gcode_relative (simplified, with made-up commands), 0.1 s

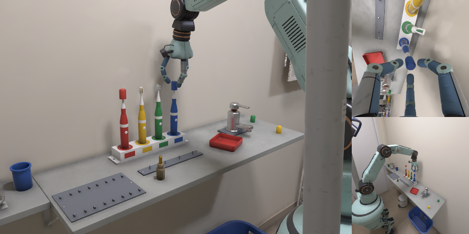R 590 -54 242, 17 0 -98, 95 -25 17, 36, tips 0 -26 147, 22 13 146, -23 13 147. Base. Camera -253 635 466, 73 -60 -31, -63 -78 1

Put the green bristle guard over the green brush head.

G91 G1 X-0.7 Y-14.7 Z5.5 A-0.3 B-0.1 C-0.4 S37.2
